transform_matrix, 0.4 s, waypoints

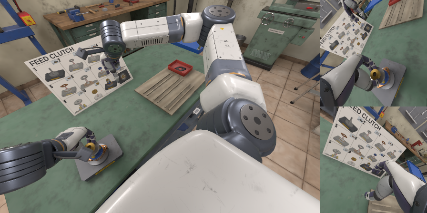R 578 -267 194, 0 0 -100, 98 -19 0, 69, tips 15 5 124, 24 89 126, 6 89 125, -10 40 66, -22 39 60. L 399 -6 112, 0 1 -100, -73 69 1, 29, tips 15 -25 124, 24 -68 125, 6 -68 125, -10 -41 57, -21 -41 52. Base. Camera 100 -56 550, 41 -47 -78, -75 -66 0
right matrix: 0.186 0.983 0.004 0.578 0.983 -0.186 0.001 -0.267 0.001 0.004 -1.000 0.194; gripper: 0.069; thumb: 0.015 0.005 0.124; index: 0.024 0.089 0.126; middle: 0.006 0.089 0.125; ring: -0.010 0.040 0.066; little: -0.022 0.039 0.060
left matrix: -0.687 -0.726 0.004 0.399 -0.726 0.687 0.014 -0.006 -0.013 0.007 -1.000 0.112; gripper: 0.029; thumb: 0.015 -0.025 0.124; index: 0.024 -0.068 0.125; middle: 0.006 -0.068 0.125; ring: -0.010 -0.041 0.057; little: -0.021 -0.041 0.052
base: 0.000 0.000 0.000

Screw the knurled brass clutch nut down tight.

right matrix: 0.186 0.983 0.004 0.578 0.983 -0.186 0.001 -0.268 0.001 0.004 -1.000 0.193; thumb: 0.015 0.004 0.124; middle: 0.006 0.090 0.125; little: -0.021 0.039 0.059
left matrix: -0.952 -0.307 0.000 0.398 -0.307 0.952 0.006 -0.007 -0.001 0.006 -1.000 0.112; gripper: 0.014; thumb: 0.015 -0.041 0.120; index: 0.023 -0.061 0.123; middle: 0.006 -0.061 0.122; ring: -0.010 -0.044 0.055; little: -0.021 -0.042 0.051
